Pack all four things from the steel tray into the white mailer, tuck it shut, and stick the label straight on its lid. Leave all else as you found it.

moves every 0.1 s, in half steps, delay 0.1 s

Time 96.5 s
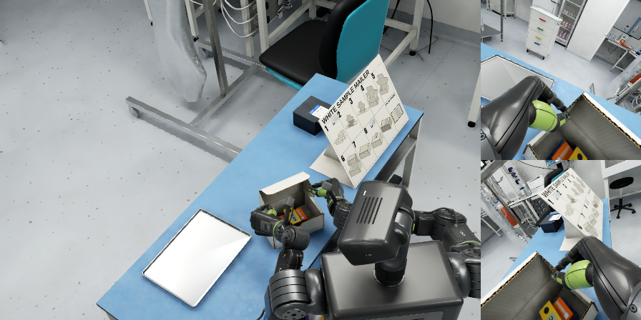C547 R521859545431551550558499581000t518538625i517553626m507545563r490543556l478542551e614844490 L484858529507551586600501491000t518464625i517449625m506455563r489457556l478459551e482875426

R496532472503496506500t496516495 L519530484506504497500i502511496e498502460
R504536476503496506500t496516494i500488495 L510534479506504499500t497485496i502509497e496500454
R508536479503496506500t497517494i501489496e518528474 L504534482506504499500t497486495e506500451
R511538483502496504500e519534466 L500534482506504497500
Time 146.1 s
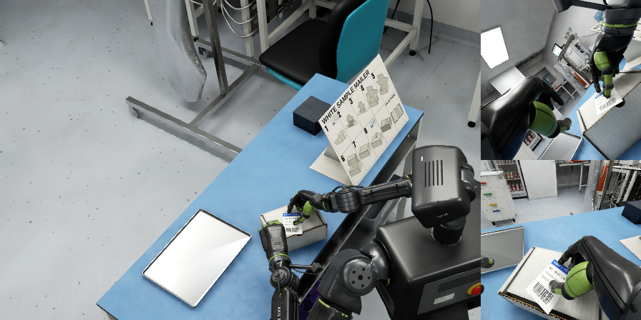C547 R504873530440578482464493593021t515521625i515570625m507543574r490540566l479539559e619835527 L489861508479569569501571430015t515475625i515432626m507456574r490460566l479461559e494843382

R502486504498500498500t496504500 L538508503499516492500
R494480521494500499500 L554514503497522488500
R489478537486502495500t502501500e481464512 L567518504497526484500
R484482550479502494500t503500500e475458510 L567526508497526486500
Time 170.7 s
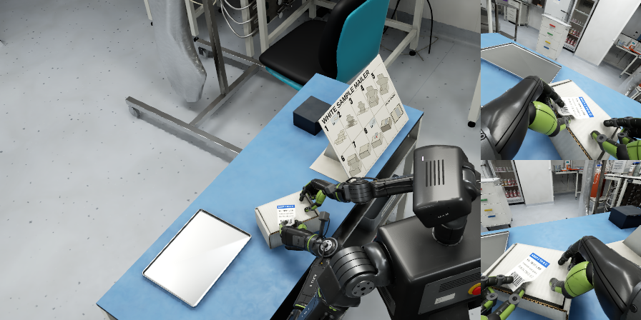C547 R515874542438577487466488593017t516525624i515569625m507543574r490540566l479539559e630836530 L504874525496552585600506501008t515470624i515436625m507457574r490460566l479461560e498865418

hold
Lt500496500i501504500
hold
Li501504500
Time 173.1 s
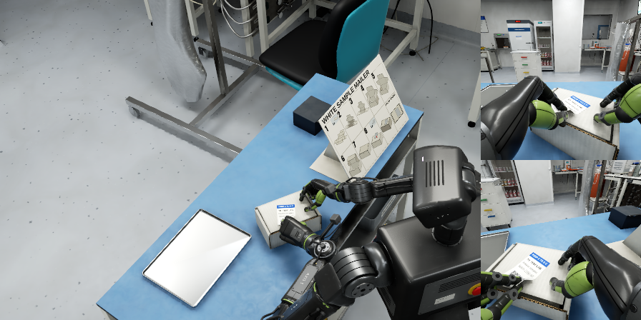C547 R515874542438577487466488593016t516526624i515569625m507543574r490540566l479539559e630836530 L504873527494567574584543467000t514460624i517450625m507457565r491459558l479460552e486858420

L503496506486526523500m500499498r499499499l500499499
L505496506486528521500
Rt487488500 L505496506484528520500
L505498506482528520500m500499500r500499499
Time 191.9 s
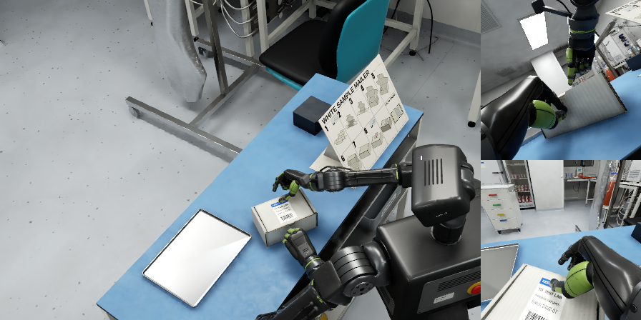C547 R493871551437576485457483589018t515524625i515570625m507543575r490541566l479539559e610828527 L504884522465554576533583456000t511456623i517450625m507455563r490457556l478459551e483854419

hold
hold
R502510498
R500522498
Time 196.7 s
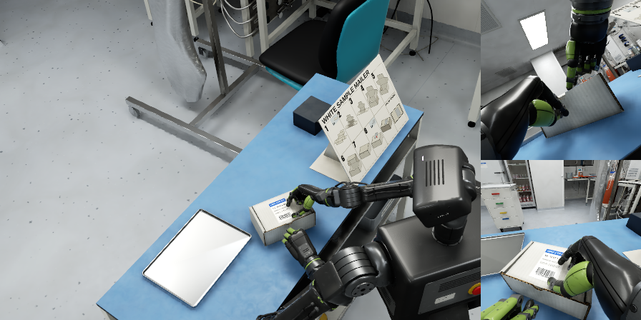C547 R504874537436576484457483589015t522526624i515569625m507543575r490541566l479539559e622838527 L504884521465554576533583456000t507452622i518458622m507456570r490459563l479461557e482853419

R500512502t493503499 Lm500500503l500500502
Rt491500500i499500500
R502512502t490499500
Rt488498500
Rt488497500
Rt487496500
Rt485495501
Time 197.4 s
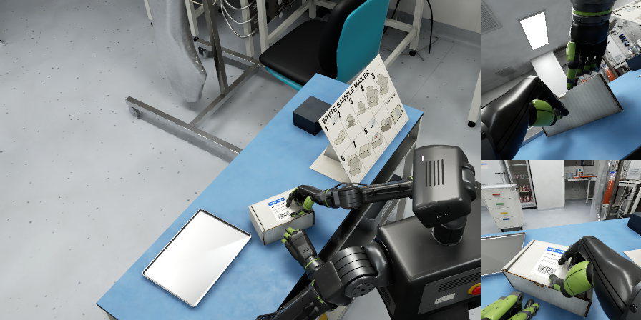C547 R504875537436575484457483589012t521530623i515570625m507543575r490541566l479539559e622838526 L504884521465554576533584456000t507452622i518457623m507456574r490460565l478461559e482853419

Rt484494501
Rt483493501 Lr500500501
Rt483493500
R504516504t482492500
Rt481491499
Rt481490499
Rt481489499
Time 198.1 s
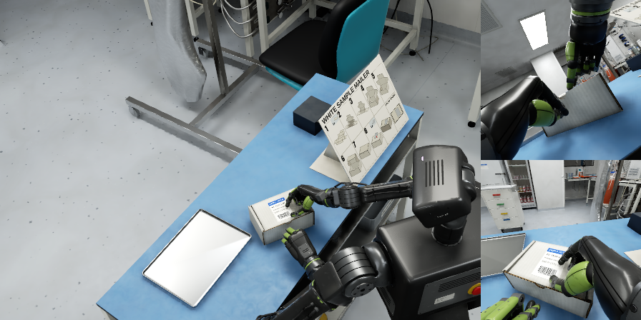C547 R503874537436575484457483589013t518529624i515569625m507543575r490541566l479539559e622838526 L504884521465554576533584456000t507452622i518457623m507456574r490460566l479461559e482853419

Rt480489499
Rt480488499
Rt479488499
Rt479487499
hold
Rt478486499
hold
Rt477485498
hold
Rt477485498
Rt478484498
hold
Rt479484498
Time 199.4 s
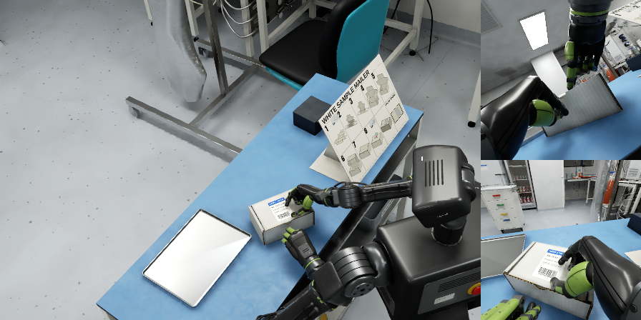C547 R503874537435575484458483589016t516526624i515569625m507543575r490541566l479539559e622838526 L504884521465554576533583456000t507452622i518457623m507456574r490460566l479461559e483853419

Rt479483498
hold
hold
Rt480483498
Rt480483499
hold
Rt481483499
hold
hold
Rt482483498
hold
hold
Rt482483499
hold
Rt483483499
Rt483484499
hold
hold
hold
hold
Rt483484500
hold
hold
hold
Rt483484499
hold
hold
Rt484484499
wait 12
R504512498 L504490480t507506502i498491503
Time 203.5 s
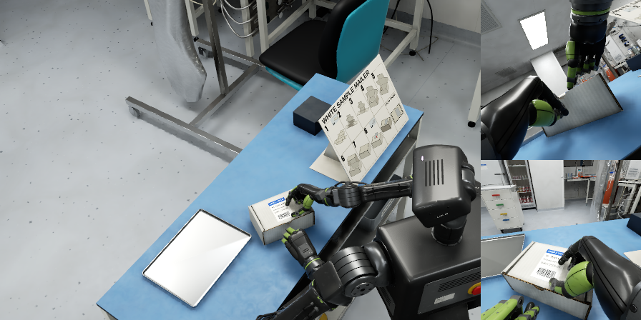C547 R503874537436575484458483589017t517525624i515569625m507543575r490541566l479539559e622838526 L504884521465554576533583456000t507452622i518457623m507456574r490460566l479461559e482853419

R502502496 L506480459t506517504i497480505
R500490496 L500472450498500498500t504531503i497467505
R493482495t487488498 L487466449t504534501i497465502
R477484492t491493498 L472462452496500498500t504524499i499476499
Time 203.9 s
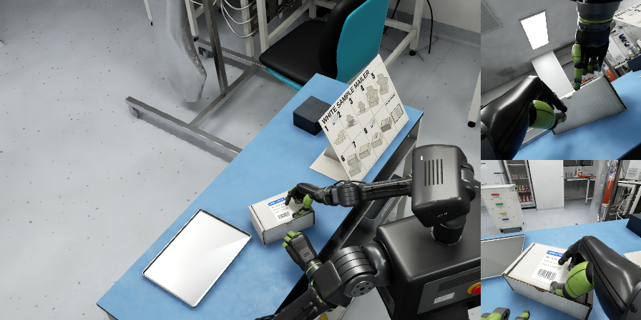C547 R503872537436576484458483589024t510518625i515569625m507543575r490541566l479539559e621837527 L504880514465555576534583455003t511467626i516442627m507456574r490460566l479461559e480850414

R461486489t498498499 L456458454t504512499i500484497e448418481
R453494488t504504501 L444456459496500498500i500493498
R455504490t510511502e452492482 L437458465496500498500
R473514492t511511501 L437462473496500500500
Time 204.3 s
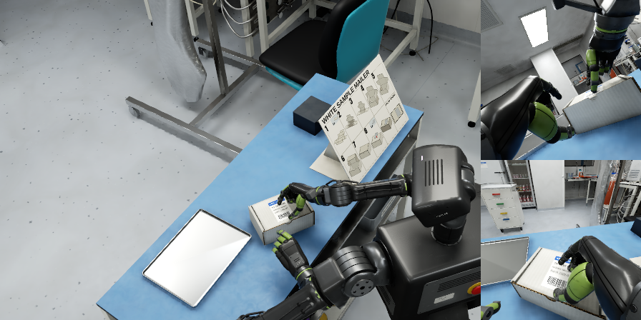C547 R495870536437576485457483589029t504512623i515569625m507543575r490541566l479539559e614835525 L495872504466558574535581453039t515490624i515415626m507456574r490460566l479461559e470833409

R494518499t508508500 L442466477496500500500
R508522501 L454474482496500498500
R510524503 L467480487
R508522503t497501500 L481490494498498500500
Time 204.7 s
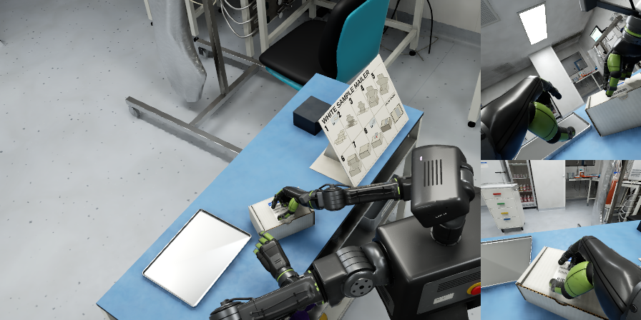C547 R492873535437576484457483589018t518524624i515569625m507543575r490541566l479539559e611836523 L482866499467561572536579450040t515491624i515416625m507456574r490460566l479461559e462812410

hold
R498506500t491499501
R496494500t490498501
R496484500t489498500
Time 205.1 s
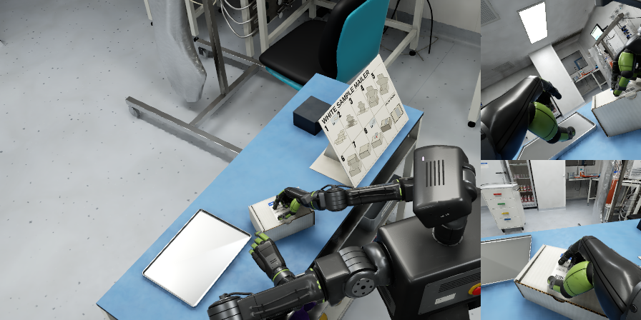C547 R493874535436576484457483589016t521526624i515569625m507543575r490541566l479539559e611837522 L480865498467561572536578450040t515491624i515416625m507456574r490460566l479461559e462808410

R497478506
R489476529t494499500e482474506 L504496500
R479478552t501500500e468462503
R474490565t504500500e459464494
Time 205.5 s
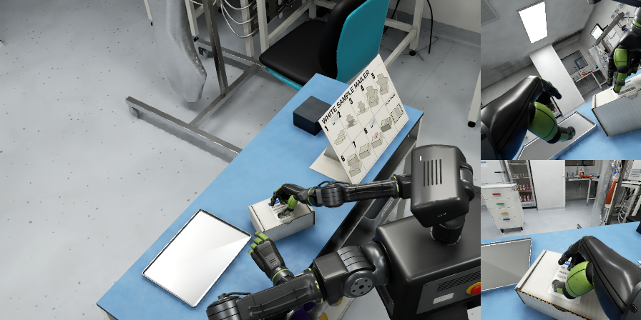C547 R491871536437576484457483589018t510524624i515569625m507543575r490541566l479539559e609834523 L480865499467561572536578449040t515491624i515416625m507456574r490460566l479461559e462808410

R475504562t505501500e455472486
R487514539e469488485
R499518514e485504487
R506522501e495512488
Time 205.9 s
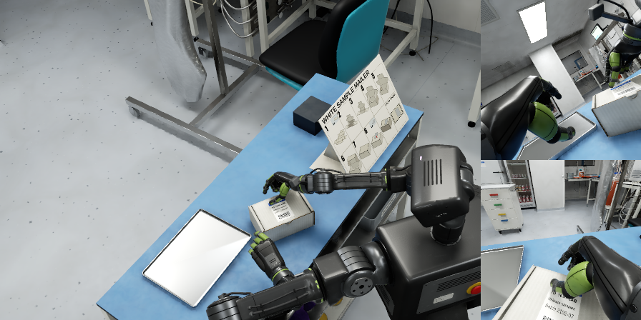C547 R485872550437576484457483589017t514524624i515569625m507543575r490541566l479539559e601828522 L480865499467561572536578450040t515491624i515416625m507456574r490460566l479461559e462808410

R510524501e497512492
R508522501t497498500e497510492
Rt494497500e495508492
R498506500t491495501
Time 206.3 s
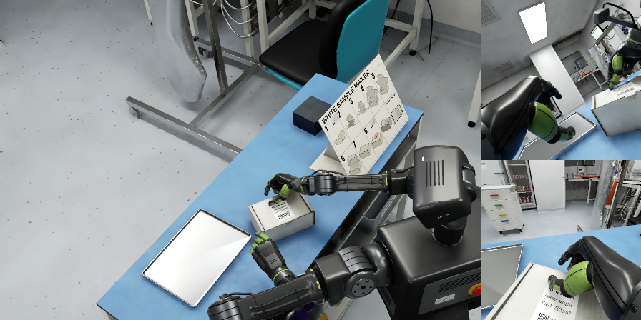C547 R486874550436576484457483589014t522528624i515569625m507543575r490541566l479539559e601829521 L480865498467561572536579450040t515491624i515416625m507456574r490460566l479461559e462808410

R496492500t489495501
R496482498502502500500t489495501
R500474498t490495501
R506466497
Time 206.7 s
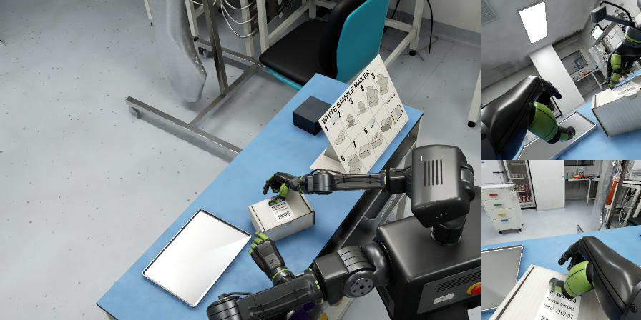C547 R485872550437576485457483589017t514524624i515569625m507543575r490541566l479539559e601828521 L479865499467561572536578449040t515491624i515416625m507456574r490460566l479461559e462808410

R510464497t502501500
R508478497t505503499
Rt505503499 L502498498
Rt503501500
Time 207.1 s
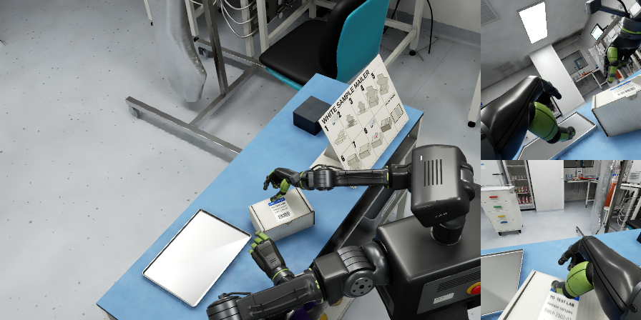C547 R486867550437576485458482589018t512523625i515569625m507543575r490541566l479539559e603827523 L480865499467561572536578450040t515491624i515416625m507456574r490460566l479461559e462808410

R502496498
R504494498t501493500i500507500
R510482495498500500500t500485500i500515500e505486510
R517468492
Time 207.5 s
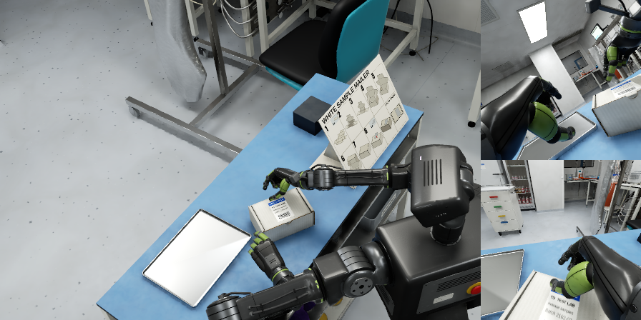C547 R485866550437576485458482589020t515523624i515571625m507543575r490541566l479539559e603826523 L480865499467561572536578449040t515491624i515416625m507456574r490460566l479461559e462808410

R535456487496500498500t500492500
R550452479494498497500
R560452473492498497500
R566456470492500497500
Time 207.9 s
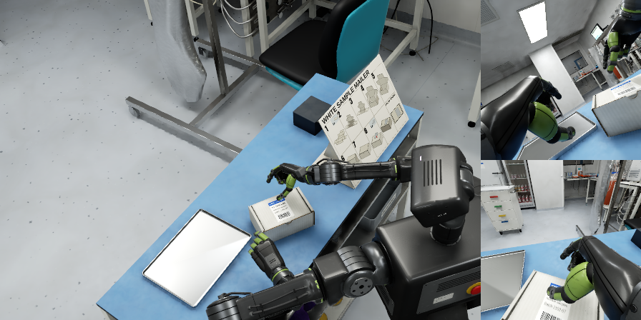C547 R492858548438576483458485589039t515510624i515584625m507543575r490541566l479539559e610823529 L480865499467561572536578450040t515491624i515416625m507456574r490460566l479461559e462808410

R570458470492500497500e561478529
R568460470492498497500e558476525
R556466475494498497500
R542474480494498499500
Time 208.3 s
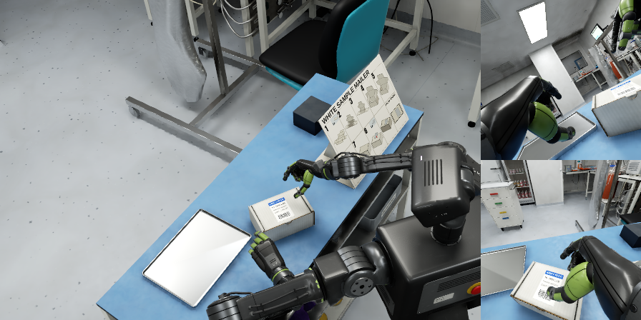C547 R506850542439577479458491590040t515509624i515584625m507543575r490541566l479539559e624819535 L480865499467561572536578450040t515491624i515416625m507456574r490460566l479461559e462808410

R525486488
hold
hold
hold
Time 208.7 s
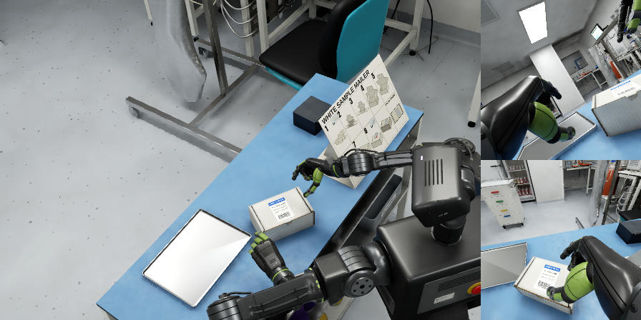C547 R512847539440576476457494590040t515509624i515584625m507543575r490541566l479539559e629818537 L480865499467561572536578449040t515491624i515416625m507456574r490460566l479461559e462808410

hold
hold
hold
hold
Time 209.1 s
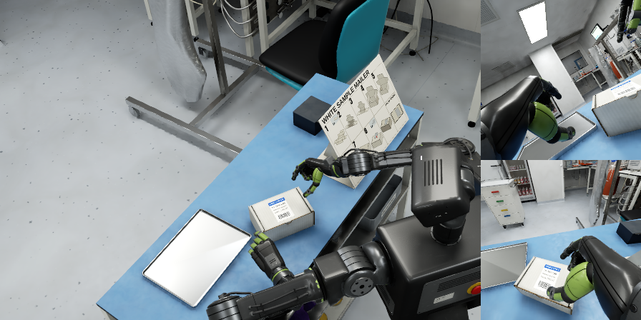C547 R512847539440576476457494590040t515509624i515584625m507543575r490541566l479539559e629818537 L480865499467561572536578449040t515491624i515416625m507456574r490460566l479461559e462808410

hold
hold
hold
hold
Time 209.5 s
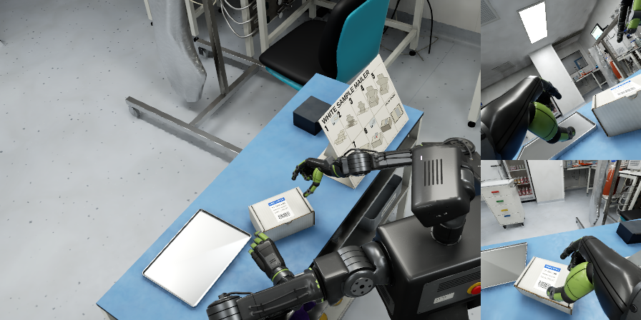C547 R512847539440576476457494590040t515509624i515584625m507543575r490541566l479539559e629818537 L480865499467561572536578450040t515491624i515416625m507456574r490460566l479461559e462808410

done
